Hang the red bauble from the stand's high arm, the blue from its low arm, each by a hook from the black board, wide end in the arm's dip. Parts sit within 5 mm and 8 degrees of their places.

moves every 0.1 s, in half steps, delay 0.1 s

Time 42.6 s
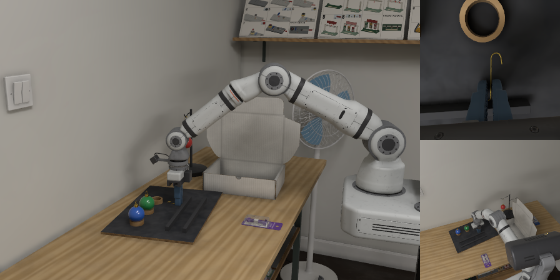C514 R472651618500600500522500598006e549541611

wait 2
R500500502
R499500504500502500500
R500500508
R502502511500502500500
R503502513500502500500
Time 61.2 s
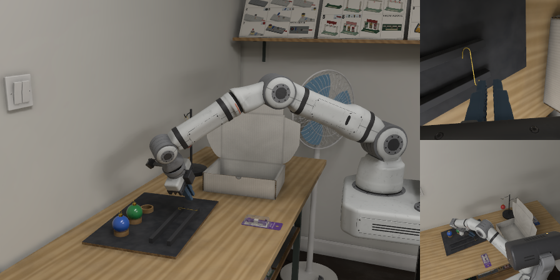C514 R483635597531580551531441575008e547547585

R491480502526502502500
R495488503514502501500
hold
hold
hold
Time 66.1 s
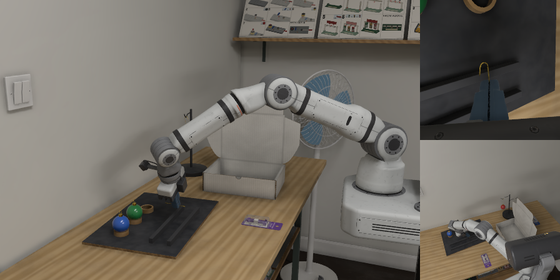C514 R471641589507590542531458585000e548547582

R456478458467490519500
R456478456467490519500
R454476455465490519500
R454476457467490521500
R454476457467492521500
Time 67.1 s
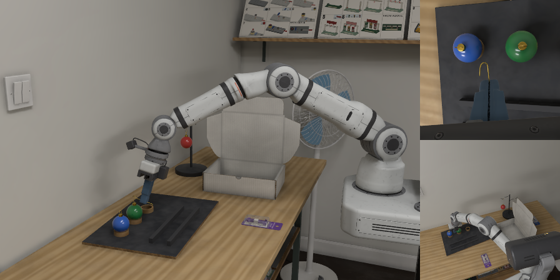C514 R448629567472595486521520596000e551539589

R452472455467492521500
R456472458471494520500
R463478463476494517500
R473484472481496514500
R483488482488496510500
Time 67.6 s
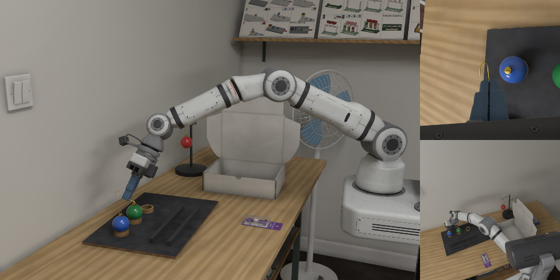C514 R437623557459583462509545589000e549542591

R492492490493498505500
hold
hold
hold
R497504503
R492512507
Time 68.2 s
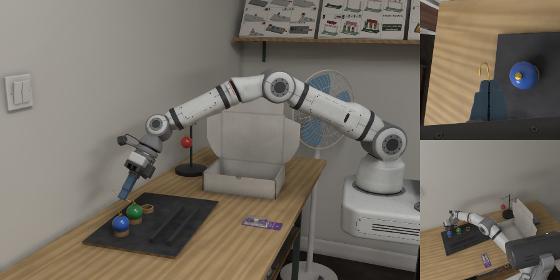C514 R435622555456580458507549587000e548544591

R485522511502500500500
R480528516
R480530518
R482530517
R487524512
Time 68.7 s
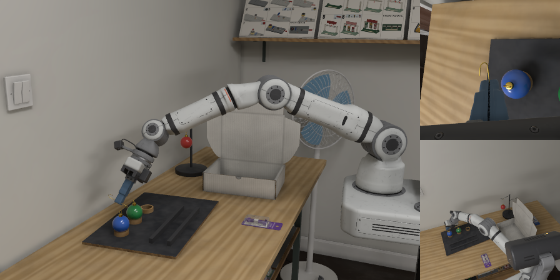C514 R432627558456580459507549587000e545550592

R492518507
R495510505
R493504505502502500500
R491498504
R491498502500500500500
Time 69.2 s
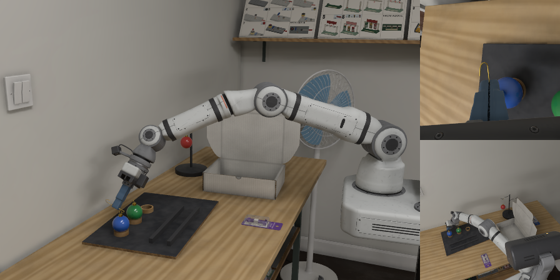C514 R429631560456580459507548587000e543555593

R491496502499494504500
R494496501501488506500
R497494497501478513500
R499494496502472517500
R501494496502470519500
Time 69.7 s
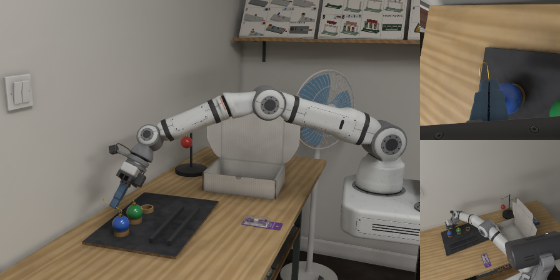C514 R427630560456578455495548588000e542557595

R503490495502470519500
R505480495504476521500
R505470497503484525500
R503460497500492527500
R502456498498498526500
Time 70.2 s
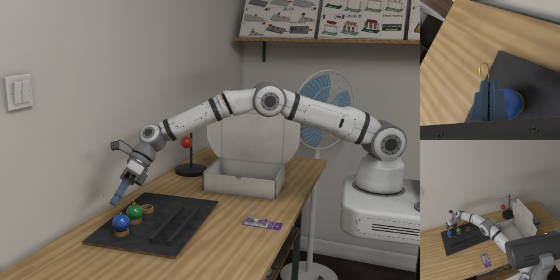C514 R428627559453572449471542586000e543553596

R502454500498500526500
R504454501500500527500
R504464501502500521500
R502476498501500515500
R500488498
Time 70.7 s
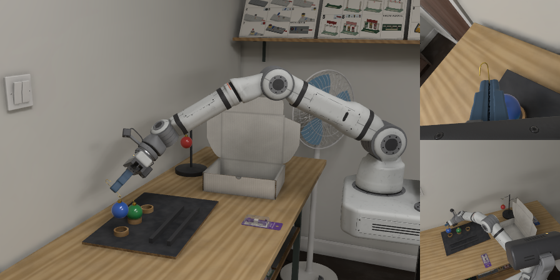C514 R429616559438559448461535585000e549541596

hold
hold
hold
R504488499499498504500
R507474495499496506500
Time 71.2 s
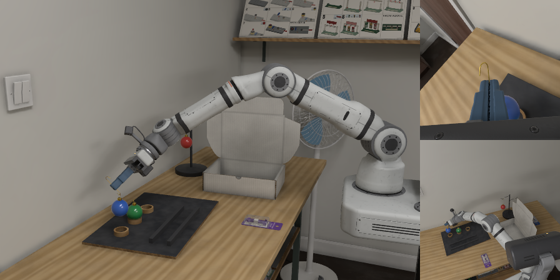C514 R429615559437558448460534585000e549540596

R511448488498492510500
R516428481499488512500
R521408478499484516500
R526396475496484520500
R528390475495484522500
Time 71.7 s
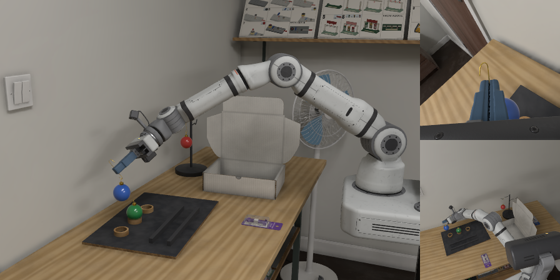C514 R433596555437549440448530580000e556530596

R528390473493484521500
R528390473493486521500
R531392472491488521500
R531390470491488521500
R533390472491488523500
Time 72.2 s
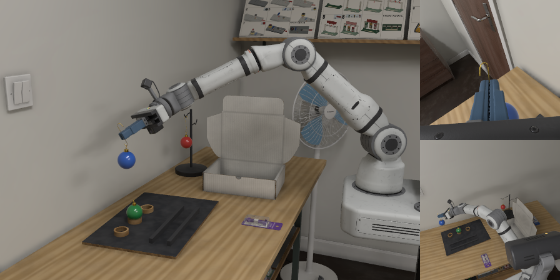C514 R440569548436533430434523572000e565518596

R533390472491488523500
R535392473491490523500
R535392471489490522500
R537394471489490520500
R534404475490492518500
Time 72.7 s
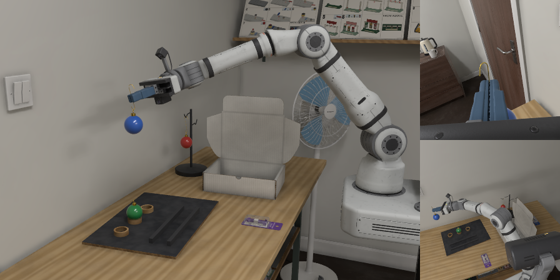C514 R448544541438517424425516564000e573511596

R532416476492492517500
R522440482493494513500
R513462488496496509500
R505482495
hold
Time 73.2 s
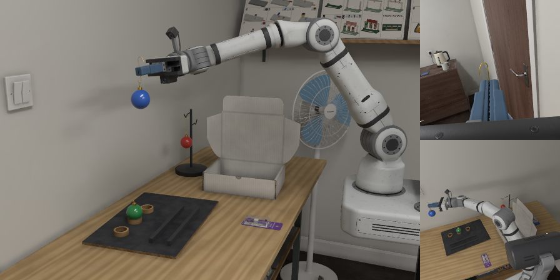C514 R454528537440506420421510560000e579506595

hold
R500500502
hold
hold
hold
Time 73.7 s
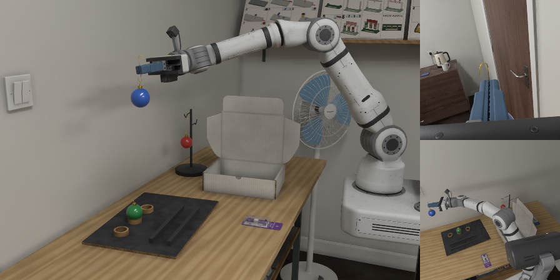C514 R454528537440506420421510560000e580506595

hold
B498500495
B494500486
B489500473
R503498503 B485500458
B480500445
R499500504 B476500431
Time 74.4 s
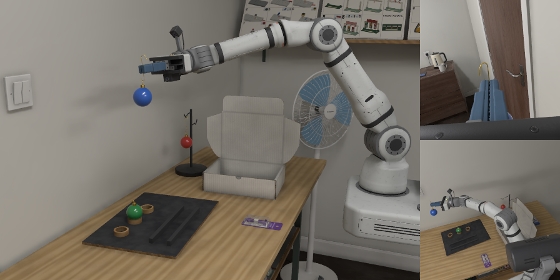C514 R455528543438506422423510563000e583506597

B473500418
R502498502 B470499406
B467500391
R499500504 B465500379
R502498500500502500500 B464499370
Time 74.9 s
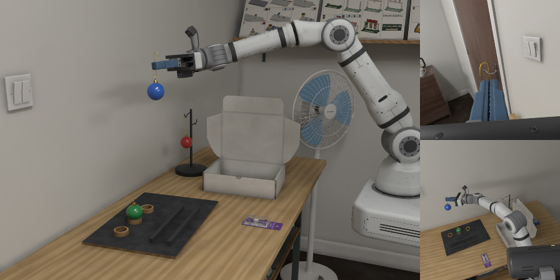C514 R460528571425506434435511575000e595506602

B464499362
B462500357
R501500496 B463498357
B465497357
B466498358
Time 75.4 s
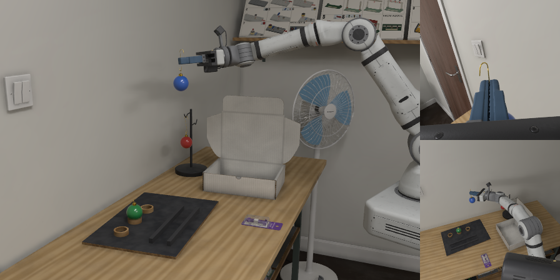C514 R476528615410506457458511590000e615506608

B468498361
B473495368
B477495376
R497502503 B478497386
B482495399
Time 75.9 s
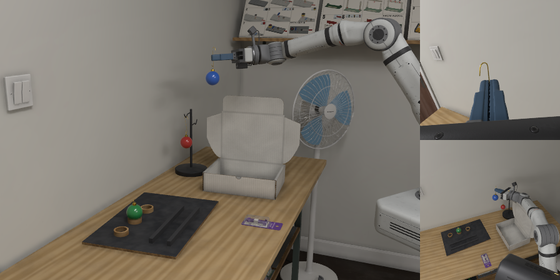C514 R504528659401506485486511598000e636506612

R500500498 B487492419
B491493432
R495500495500498500500 B495492450
R497498497 B500491468
R498502500 B506491480
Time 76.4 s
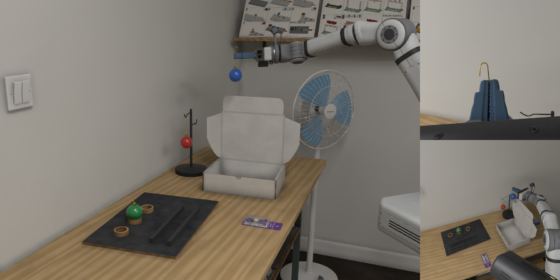C514 R522528679400506499500511599000e644506615

R498500498 B513491489
R497500497 B520491499
B527491508
B533492514
B538492517
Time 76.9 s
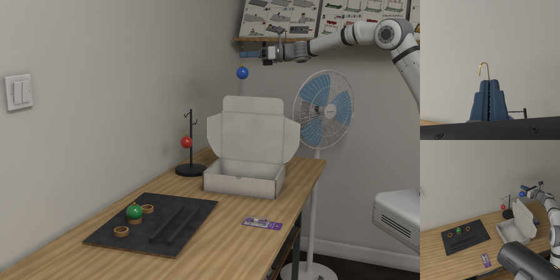C514 R525528697400506505505511599000e643506628

B542493518
B546493519
B550494519
B552495520
R500500500 B553495520
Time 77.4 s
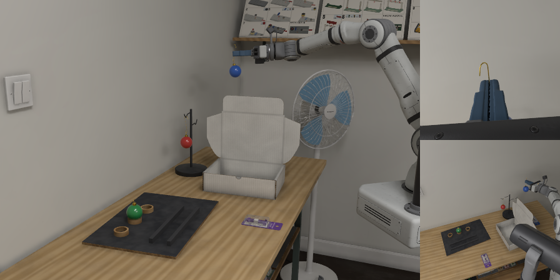C514 R520528716400506505505511599000e638506645

B553496520
B552497520
B550498521
B547498521
B543499521
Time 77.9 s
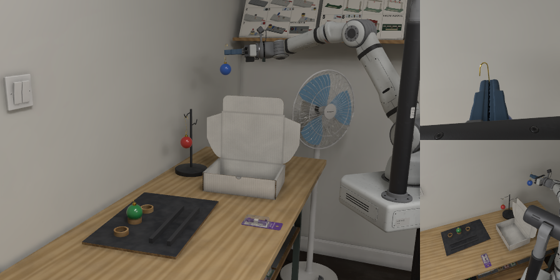C514 R511528743400506505505511599000e630506674

B539499521
B534500522
B528500522
B521500521
B514501519
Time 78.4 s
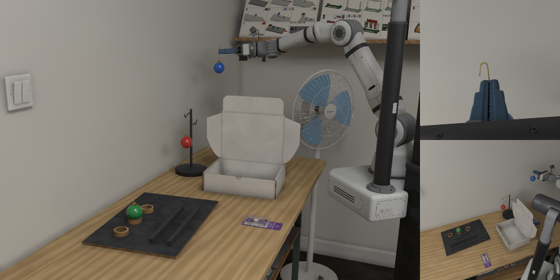C514 R506528758400506504505511599000e625506687

hold
R502498498
hold
hold
hold
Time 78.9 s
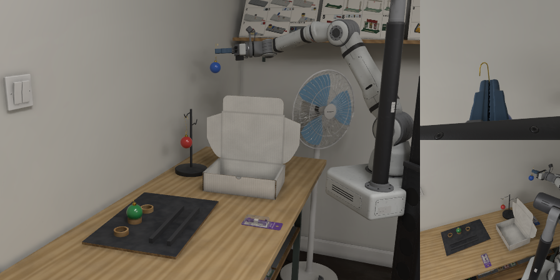C514 R503528758400506502502511599000e623506689

hold
R500498498
hold
hold
hold
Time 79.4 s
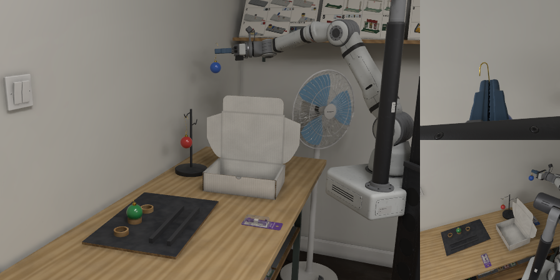C514 R503528757400506502502511599000e623506689

B500500500
hold
R500504498
R501514494500498500500
R501532488500494500500
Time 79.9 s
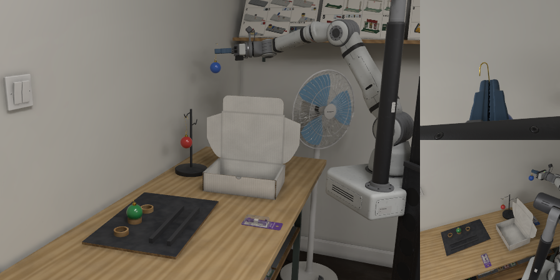C514 R503528757400506502502511599000e623506689

R498556481500490500500
R497576475502488498500
R497592469502486498500
R497602465500484498500
R497608465500484498500
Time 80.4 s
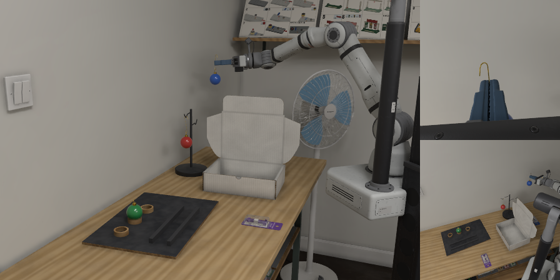C514 R502543752400507494494510599000e621509691

R500608463500484498500
R500604463500484498500
R500604463500484498500
R497606465500484498500
R498608463500484498500
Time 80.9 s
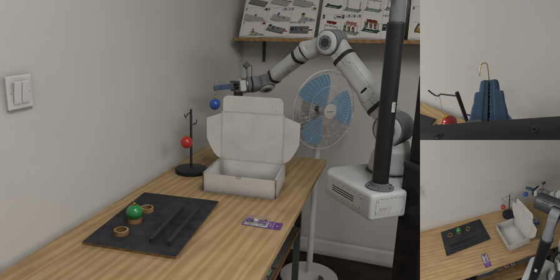C514 R502569743402508480481510598000e614516697

R498606463498482498500
R500606463498482498500
R499604465499484496500
R499600465499486496500
R499590469499486496500
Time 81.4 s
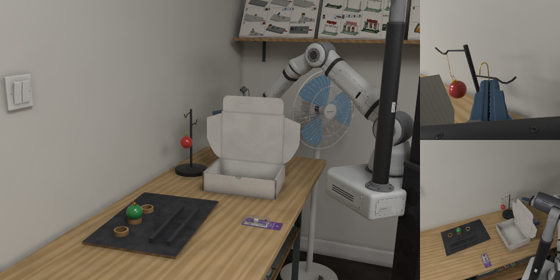C514 R501596734406510466468511594000e606529704

R501574476498488498500
R501552484500492498500
R501528488
R499510494
hold
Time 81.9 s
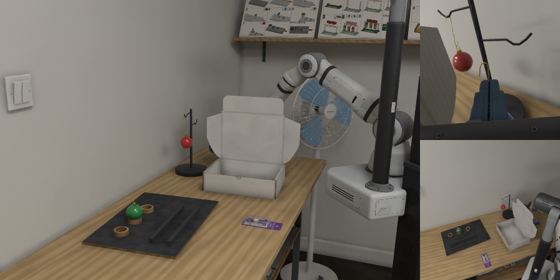C514 R501613728410512459460512591000e601538708

hold
hold
R489500502
R476504505500498500500
R457508511
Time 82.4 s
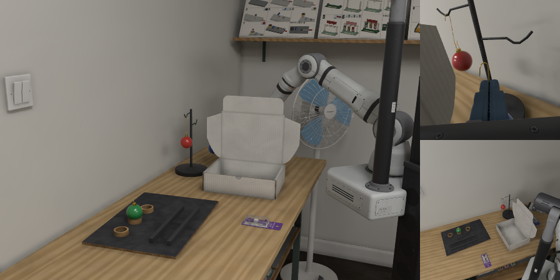C514 R500613728410512459460512591000e600539708

R444510514
R437510515
R439510516
R446506515
R452502512
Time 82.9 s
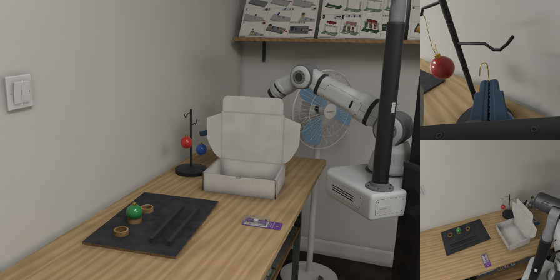C514 R486616732410512458459512590000e594549708

R459498510
R464496506
R474488505
R485482503
R493474503
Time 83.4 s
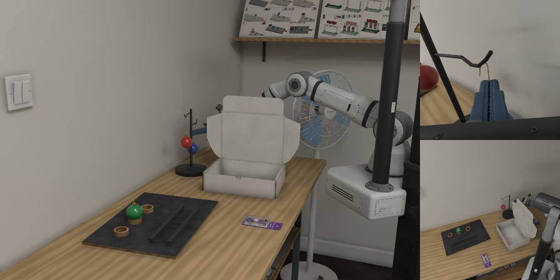C514 R477614734410512458459512591000e590557708

R498474502
R502478500500498500500
R509484498
R513492497500496500500
R515498495500496500500
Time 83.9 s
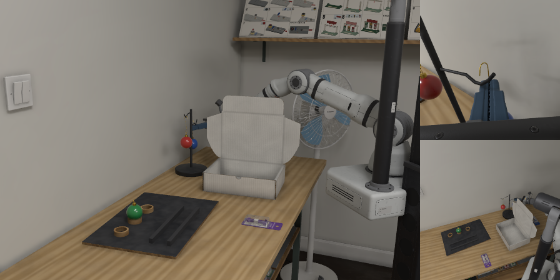C514 R478610734410512457458512590000e591554708

R515502497500494500500
R513506497500492500500
R509512496500490500500
R505516497500490500500
R502512498500492500500
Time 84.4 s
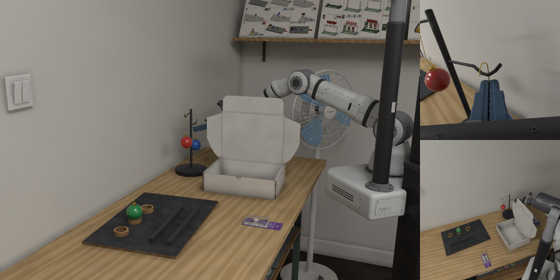C514 R481611733413512451453512587000e592555709

R502510500
hold
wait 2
R500500498500498500500
R500502498500496500512
hold
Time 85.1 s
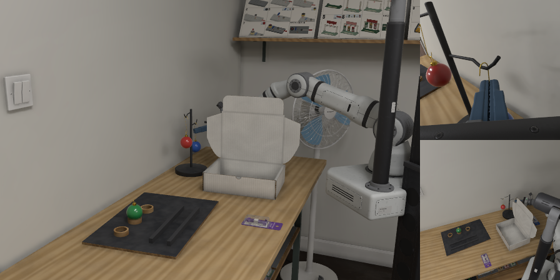C514 R481613733415512449450512586000e591559710

hold
hold
hold
R502500500
R504500501
R511498506
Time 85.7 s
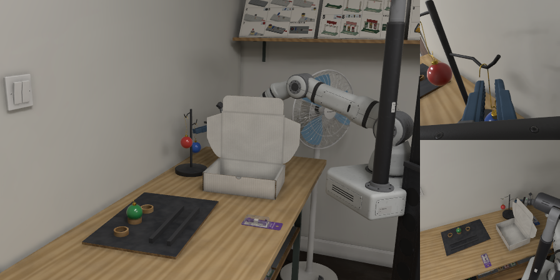C514 R481613733416512448449512585012e591559710

R518496510
R532498511
R546500506500504502500
R562502497500508502500
R576504490500510500540
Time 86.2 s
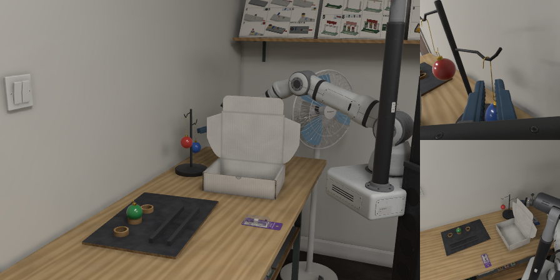C514 R488613735415511449451512586012e595552712

R583506485500510500540
R581508485500510500540
R564506489500508500540
R543504491500504498540
R520502494500502498540
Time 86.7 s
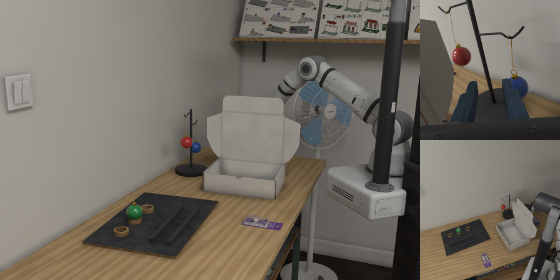C514 R507614732410511457458512590040e603539711

R507500497500500500540
R502500500500500500532
hold
R500500500
hold
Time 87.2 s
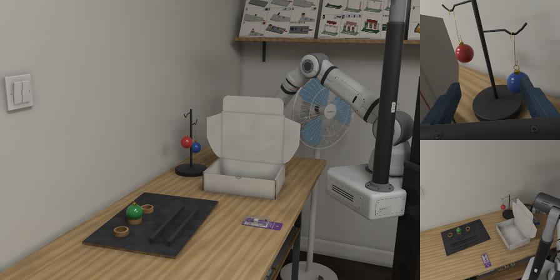C514 R508615732410512457459512590080e604539711

hold
hold
hold
hold
hold
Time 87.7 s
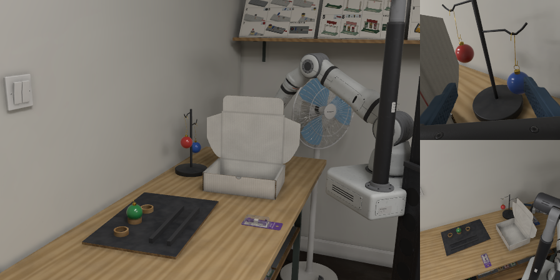C514 R508615731410512457459512590085e604539711

hold
hold
hold
hold
hold
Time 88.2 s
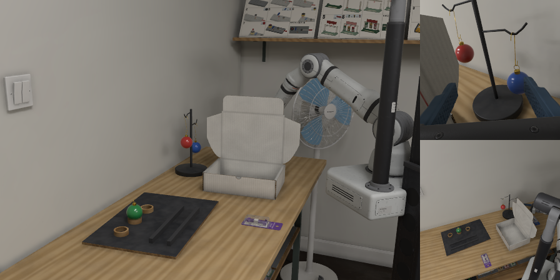C514 R508615731410512457459512590085e604539711

done
